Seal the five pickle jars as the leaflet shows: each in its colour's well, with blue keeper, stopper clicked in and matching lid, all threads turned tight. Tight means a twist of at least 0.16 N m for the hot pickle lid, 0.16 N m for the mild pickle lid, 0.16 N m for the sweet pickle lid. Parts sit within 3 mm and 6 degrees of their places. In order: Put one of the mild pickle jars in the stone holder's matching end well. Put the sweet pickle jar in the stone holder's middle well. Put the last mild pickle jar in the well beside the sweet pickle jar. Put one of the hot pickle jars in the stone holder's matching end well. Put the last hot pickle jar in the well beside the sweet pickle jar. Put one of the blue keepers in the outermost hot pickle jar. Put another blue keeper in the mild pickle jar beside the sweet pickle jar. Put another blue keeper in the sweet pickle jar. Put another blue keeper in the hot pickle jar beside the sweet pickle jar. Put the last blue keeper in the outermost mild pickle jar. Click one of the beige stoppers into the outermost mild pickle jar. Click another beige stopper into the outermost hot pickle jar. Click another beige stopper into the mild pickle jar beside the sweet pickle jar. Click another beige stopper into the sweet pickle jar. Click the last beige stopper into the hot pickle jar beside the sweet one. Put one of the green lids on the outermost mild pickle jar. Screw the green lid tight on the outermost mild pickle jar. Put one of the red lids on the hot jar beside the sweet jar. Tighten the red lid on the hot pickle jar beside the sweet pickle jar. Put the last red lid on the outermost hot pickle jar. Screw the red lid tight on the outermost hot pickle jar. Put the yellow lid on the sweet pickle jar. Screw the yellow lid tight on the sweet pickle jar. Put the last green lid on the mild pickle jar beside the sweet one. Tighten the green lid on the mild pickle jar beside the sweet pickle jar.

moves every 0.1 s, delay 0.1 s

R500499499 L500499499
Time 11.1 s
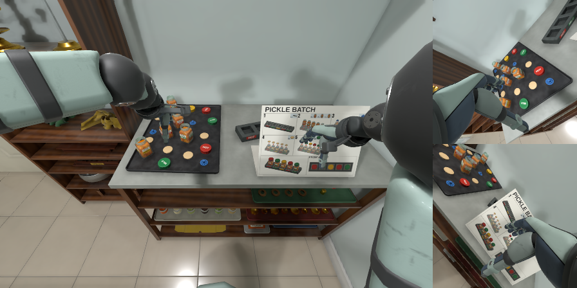C544 R570586333500600501489499599081t513490603i518589604m503590605r489590602e534509265 L464578347500600501512501401081t513510603i518411604m503411605r489410602e430514266 E493544

R500496499 L500496499
R500490499e500491501 L500490499e501491501
R500482498e500482502 L500482498e500483501
R500478498e500477502 L500478498e500478502
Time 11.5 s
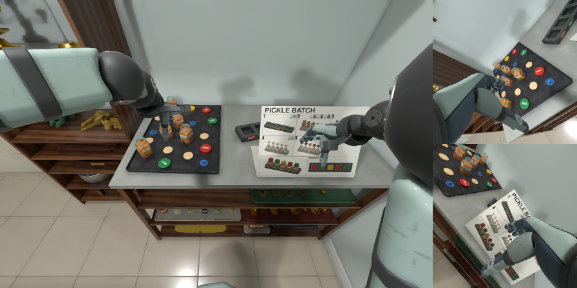C544 R570585332500600500489500599081t513490603i518589604m503590605r489590602e534510264 L464577347500600501512501401081t513510603i518411604m503411605r489410602e431515265 E493544

R500481498e500480503 L500481498e500481502
R499489499e500488503 L499489499e500489502
hold
hold
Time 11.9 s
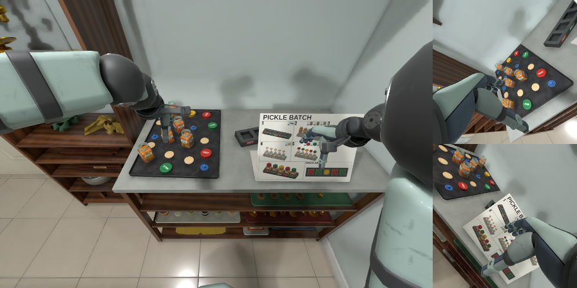C544 R570586333500600500489500599081t513490603i518589604m503590605r489590602e533509265 L464578347500600501512501401081t513510603i518411604m503411605r489410602e430514266 E493544

hold
hold
L499498497
L493499488
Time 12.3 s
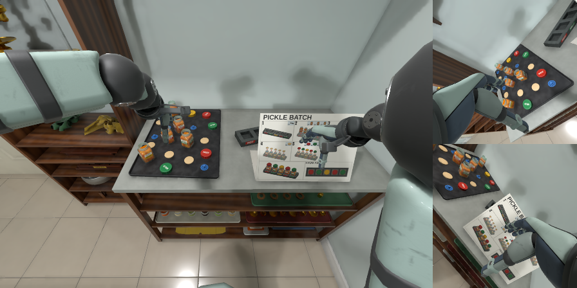C544 R570586332500600500489500599081t513490603i518589604m503590605r489590602e533509265 L464578347500600501512501401081t513510603i518411604m503411605r489410602e430514266 E493544

R500499499 L485500478
L477501467
L473501460
L471501457e461505471
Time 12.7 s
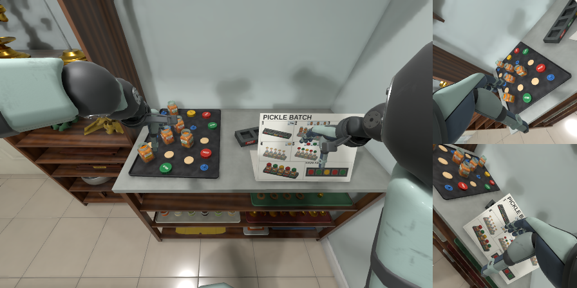C544 R570586332500600500489500599081t513490603i518589604m503590605r489590602e533509265 L457578337500600501512501401081t513510603i518411604m503411605r489410602e423513259 E493544

L470501456e454515475
L470501456e450524479
L470501457e455526477
L472501461e465522473
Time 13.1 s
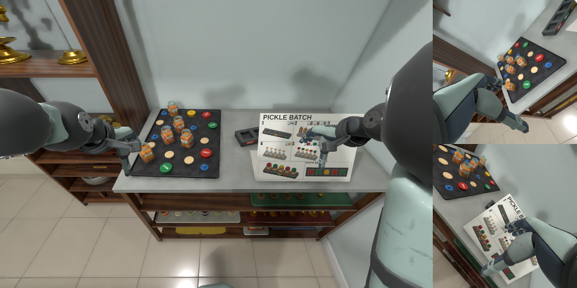C544 R570586333500600500489500599081t513490603i518589604m503590605r489590602e534509265 L445579320501600501512501401081t513510603i518411604m503411605r489410602e405519248 E493544

L476501464e473519472
L482501471
L487500479
L493500489
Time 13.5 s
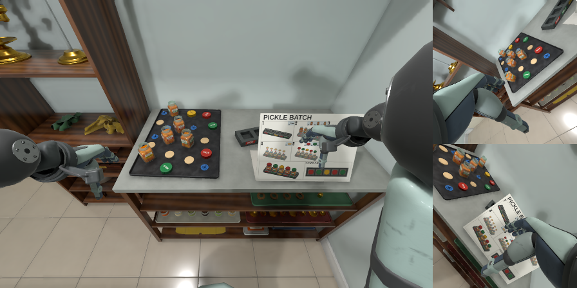C544 R570585333500600501489499599081t513490603i518589604m503590605r489590602e534509265 L436580307501600501512501401081t513510603i518411604m503411605r489410602e393527237 E493544

hold
hold
L502499499
E498500
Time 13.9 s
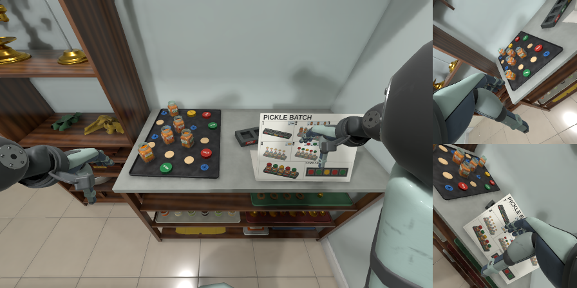C544 R570586333500600500489500599081t513490603i518589604m503590605r489590602e534509265 L434580305500600500512500401081t513510603i518411604m503411605r489410602e391529234 E493544

E481503
E452507
E420512
E398515
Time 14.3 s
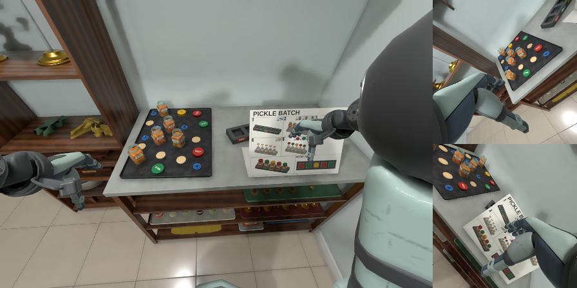C545 R559585339500600500479500598081t513490603i518589604m503590605r489590602e530508269 L427580298500600500522500402081t513510603i518411604m503411605r489410602e391528224 E488545

E396515
E414512
hold
hold
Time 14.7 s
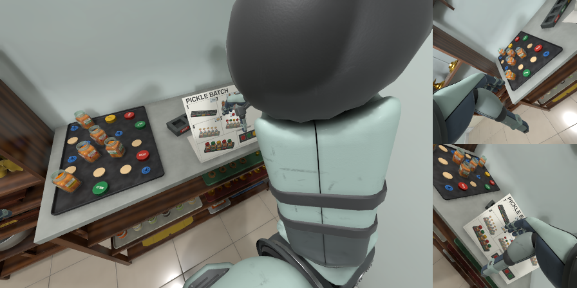C548 R511584354500600500442500582081t513490603i518589604m503590605r489590602e513507278 L407579264500600501558500419081t513510603i518411604m503411605r489410602e403527181 E464548

hold
hold
hold
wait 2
R502497511500502500500t500502501i500498501m500498500r500498500
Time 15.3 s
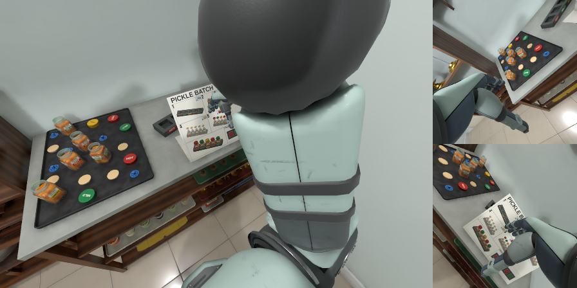C549 R505584355500600500438500578081t513490603i518589604m503590605r489590602e510507278 L405579259500600501563500422081t513510603i518411604m503411605r489410602e405527176 E461549

R504495523500505500500t500505501i500495501m500495500r500495500
R508494536500508500500t500504501m500495500
R512493543500510500500t500504500i500495500m500495500r500495500
R520492546500511501500t500506501i500498500m500499500
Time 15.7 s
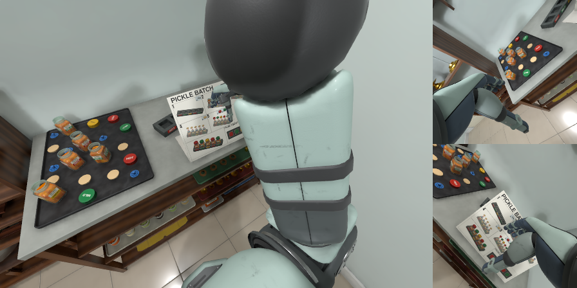C549 R506582363500600500443500582079t513494604i518584605m503586605r490586602e511508284 L405579259500600501563500422081t513510603i518411604m503411605r489410602e405527177 E461549

R528491545501512501500t500519502i500491502m500495501
R537493539501512500500t500501500i500499500m500499500r500499500
R542494533500512500500m500499500
R543496524500511500500i500504499
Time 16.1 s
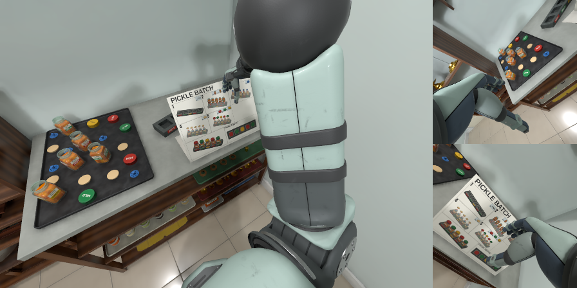C549 R517579381500600500457500590062t513505606i518578606m503581606r490583602e518510296 L405579259500600501563500422081t513510603i518411604m503411605r489410602e405527176 E461549

R539498517501510500500
R530499509501507500500i500501500
R520499505500504500500
R510499501500502499500
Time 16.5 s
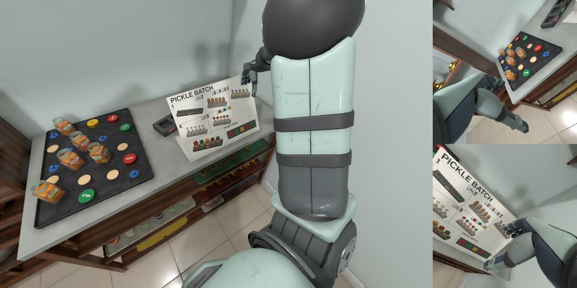C549 R532579389499600500470500595072t513498605i518582605m503582605r490582602e525511303 L405578259500600501563500422081t513510603i518411604m503411605r489410602e405527176 E461549

hold
R500499499
hold
hold
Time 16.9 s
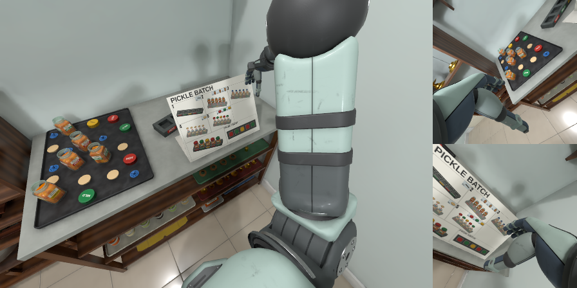C549 R535579390500600500472500596072t513497605i518582605m503582605r490582602e526511304 L405579259500600501563500422081t513510603i518411604m503411605r489410602e405527176 E461549

R501500499 B503501505
B509502515
B516504526
R497500500500500500500 B522505536
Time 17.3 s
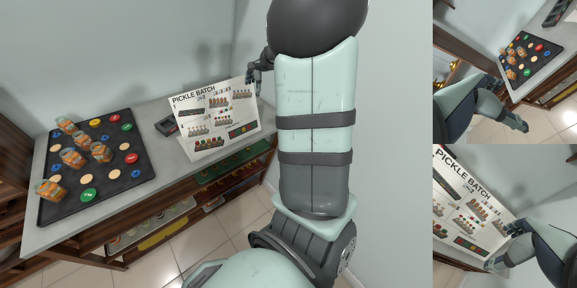C549 R534579390500600500472500596072t513497605i518582605m503582605r490582602e525511304 L405578259500600501563501422081t513510603i518411604m503411605r489410602e404527177 E461549

B529507546
B534509556
B539511564
B542512569
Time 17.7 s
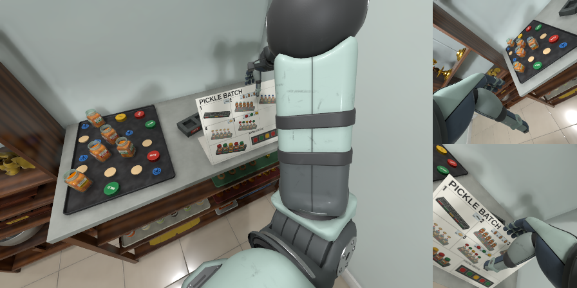C549 R534579390500600500472500596072t513497605i518582605m503582605r490582602e525511304 L404578259500600500563500422081t513510603i518411604m503411605r489410602e404527176 E461549

B545513575
R500498498 B548515580
B550515583
B551515584
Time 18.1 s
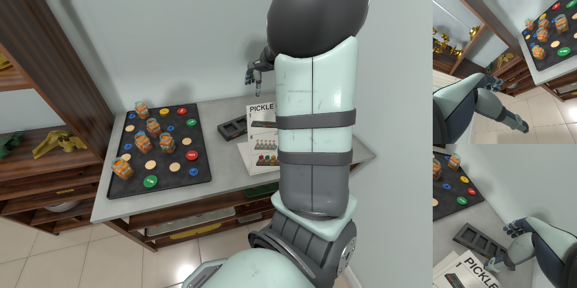C549 R534579390500600500472500596072t513497605i518582605m503582605r490582602e526511303 L405578259500600500563500422081t513510603i518411604m503411605r489410602e405527176 E461549

B550515583
B550515582
B547514578
B544513573
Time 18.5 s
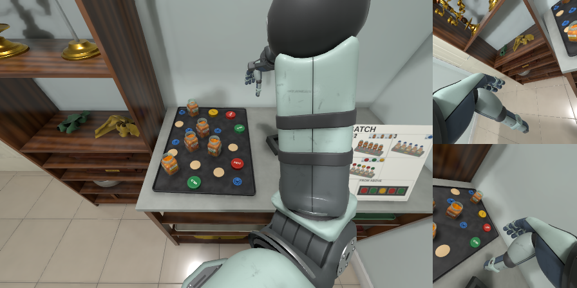C549 R535579390500600500472500596072t513497605i518582605m503582605r490582602e526511303 L405579259500600500563500422081t513510603i518411604m503411605r489410602e405527175 E461549

B540511567
B536510560
B532509553
B526507542
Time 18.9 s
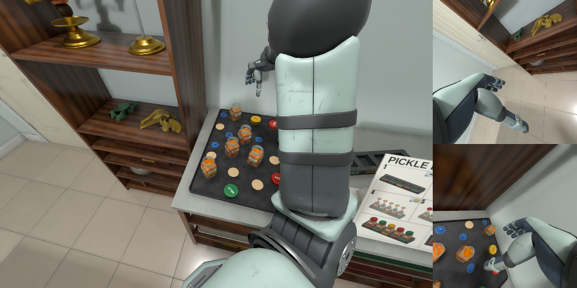C549 R535579390500600500472500596072t513497605i518582605m503582605r490582602e527511303 L405579259500600501563500422081t513510603i518411604m503411605r489410602e406527175 E461549

B520504532
B513503521
B507502511
hold
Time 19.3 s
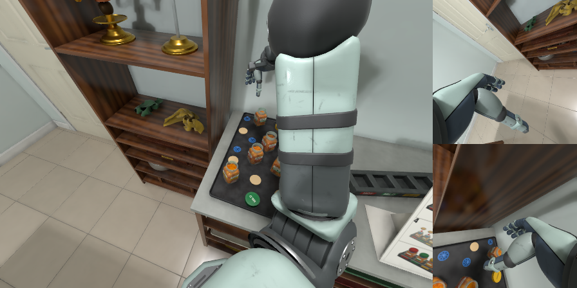C549 R535578390500600500472500596072t513497605i518582605m503582605r490582602e527511303 L405579259500600501563500422081t513510603i518411604m503411605r489410602e406527175 E461549

hold
hold
L500500500
hold
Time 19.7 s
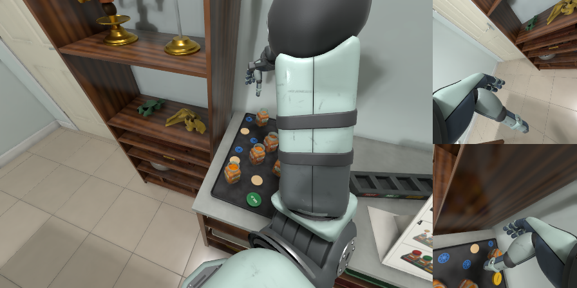C549 R535578390500600500472500596072t513497605i518582605m503582605r490582602e526511304 L405578259500600501563501422081t513510603i518411604m503411605r489410602e405527176 E461549

hold
hold
hold
R506507505
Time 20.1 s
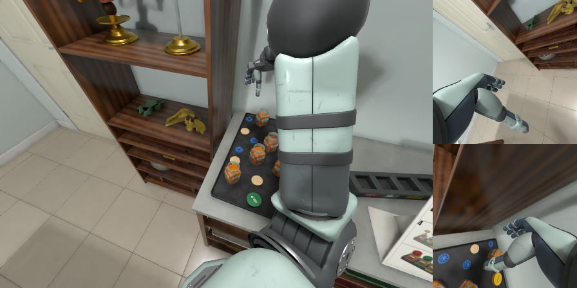C549 R535579390500600500472500596072t513497605i518582605m503582605r490582602e526511304 L405579259500600500563500422081t513510603i518411604m503411605r489410602e405527176 E461549

R511515513
R517525521
R521530527
R525534529
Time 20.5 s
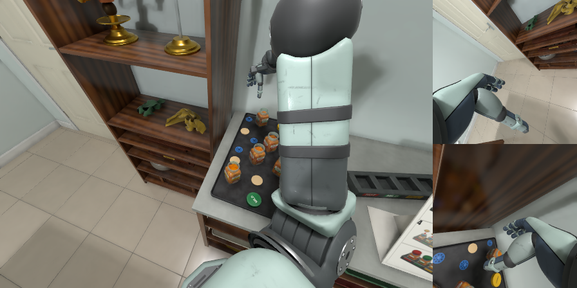C549 R539584395500600500472500596072t513497605i518582605m503582605r490582602e529514310 L405579259500600501563500422081t513510603i518411604m503411605r489410602e405527176 E461549

R526535530
R526535531
R526536531
R526536531
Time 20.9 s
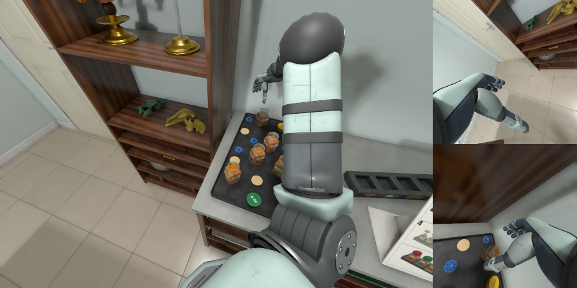C549 R549599408500600499472501596072t513497605i518582605m503582605r490582602e539526324 L405578259500600501563500422081t513510603i518411604m503411605r489410602e405527176 E461549

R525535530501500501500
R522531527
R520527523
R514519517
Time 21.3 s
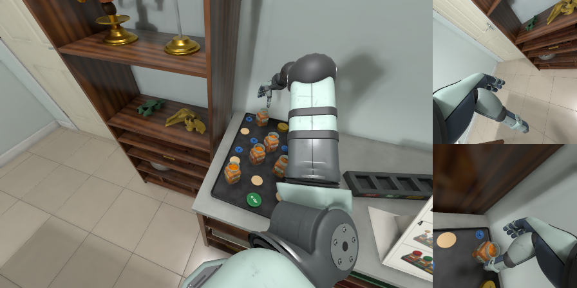C549 R559614421500600499471501596072t513497605i518582605m503582605r490582602e551544334 L405578259500600501563500422081t513510603i518411604m503411605r489410602e405527176 E461549

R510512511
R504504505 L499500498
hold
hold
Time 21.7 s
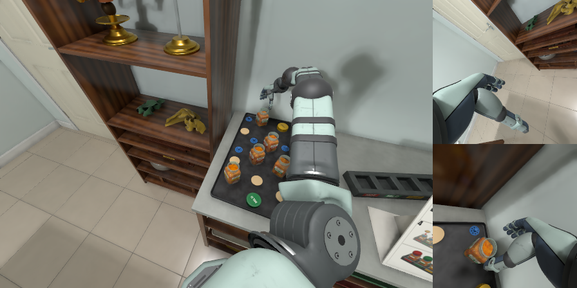C549 R563621426500600499471501596072t513497605i518582605m503582605r490582602e557557337 L405578259500600500563500422081t513510603i518411604m503411605r489410602e405527175 E461549

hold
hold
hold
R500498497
